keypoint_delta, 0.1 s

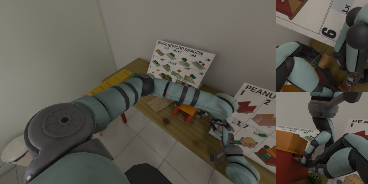R 307 504 250, -23 45 86, 38 -77 51, 0, tips 11 34 104, 19 40 105, 4 41 105. L 317 507 308, -17 96 22, -81 -1 -59, 55, tips 13 -5 105, 17 -73 105, 4 -72 105. Base. Head 43 41. Camera 1363, -7 73 68, 100 9 0

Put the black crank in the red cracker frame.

Rt500503499i500501500m500500500 L497499501512499508488499490t500487500i500507500m500505500 B500500500
